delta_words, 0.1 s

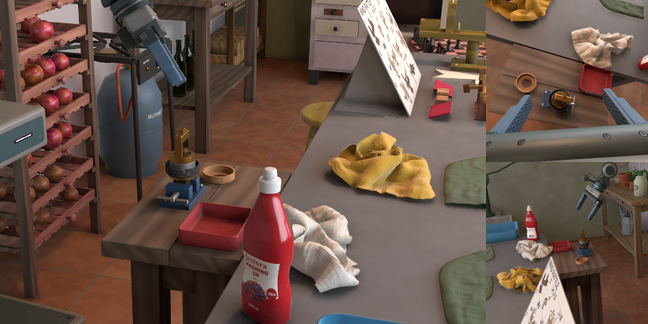R -105 354 1298, 53 82 -23, 1 -27 -96, 102. Camera 565, 1 36 93, 100 -2 0

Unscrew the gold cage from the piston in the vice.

R right 3 down 11 near 3 tipaway 2 cw 2 tipleft 3 close 39
